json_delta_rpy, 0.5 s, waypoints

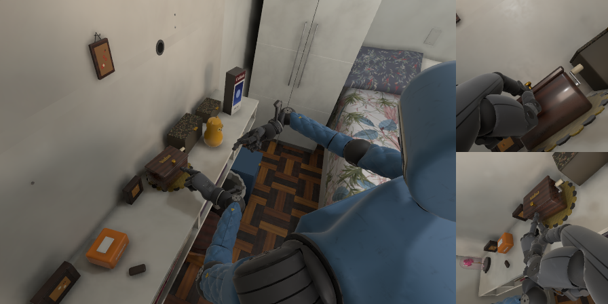R 533 -19 218, -74 68 -5, 59 61 -52, 0, tips 35 77 95, 30 110 120, 6 40 65, -13 38 59. L 595 201 43, 63 44 -64, -53 -36 -77, 0, tips 36 -76 95, 29 -110 122, 6 -40 64, -13 -37 60. Camera -24 395 823, 64 -36 -68, -42 -90 9

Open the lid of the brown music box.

{"right": {"position": {"x": 0.3, "y": 0.0, "z": -0.1}, "thumb": {"thumb_x": 0.6, "thumb_y": 0.1, "thumb_z": 0.7}, "index": {"index_x": -0.2, "index_y": -0.3, "index_z": 0.1}, "middle": {"middle_x": 0.0, "middle_y": -0.2, "middle_z": 0.7}, "ring": {"ring_x": 0.2, "ring_y": 0.0, "ring_z": -0.1}}, "left": {"position": {"x": 14.1, "y": 9.7, "z": -6.8}, "rotation": {"roll": -0.1, "pitch": 0.1, "yaw": 0.0}, "thumb": {"thumb_x": -0.8, "thumb_y": -1.0, "thumb_z": -0.8}, "index": {"index_x": 0.4, "index_y": -0.5, "index_z": -0.9}, "middle": {"middle_x": 0.0, "middle_y": 0.0, "middle_z": 0.5}, "ring": {"ring_x": 0.1, "ring_y": 0.0, "ring_z": -0.1}}}
